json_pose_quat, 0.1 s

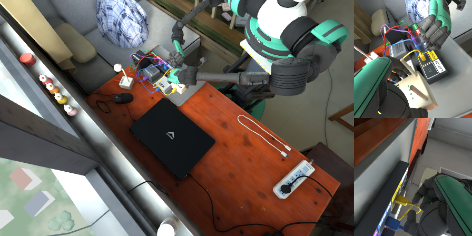R 486 -222 71, 87 26 -42, -28 96 2, 3, tips 17 33 106, 18 61 108, 6 43 74, -10 40 66, -21 40 59. L 504 -74 109, -16 -5 -99, -28 96 0, 63, tips 15 -8 124, 21 -86 125, 4 -86 125, -12 -85 122, -27 -85 110. Base. Camera 771 404 878, -18 -37 -91, -87 49 -3
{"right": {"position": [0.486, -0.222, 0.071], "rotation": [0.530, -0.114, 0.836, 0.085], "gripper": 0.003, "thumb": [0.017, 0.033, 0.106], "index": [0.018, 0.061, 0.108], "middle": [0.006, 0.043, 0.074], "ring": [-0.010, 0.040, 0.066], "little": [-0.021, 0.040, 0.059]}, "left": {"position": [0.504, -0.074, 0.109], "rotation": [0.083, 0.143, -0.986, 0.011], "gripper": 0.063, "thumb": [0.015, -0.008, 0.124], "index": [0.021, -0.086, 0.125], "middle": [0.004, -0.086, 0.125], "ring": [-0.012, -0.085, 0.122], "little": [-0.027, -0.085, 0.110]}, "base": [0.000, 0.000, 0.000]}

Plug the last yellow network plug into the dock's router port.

{"right": {"position": [0.491, -0.239, 0.071], "thumb": [0.018, 0.033, 0.106], "index": [0.018, 0.060, 0.108]}, "left": {"position": [0.504, -0.074, 0.110], "gripper": 0.048, "thumb": [0.019, -0.068, 0.101], "index": [0.020, -0.050, 0.117], "middle": [0.005, -0.068, 0.122], "ring": [-0.012, -0.076, 0.121], "little": [-0.027, -0.083, 0.110]}}
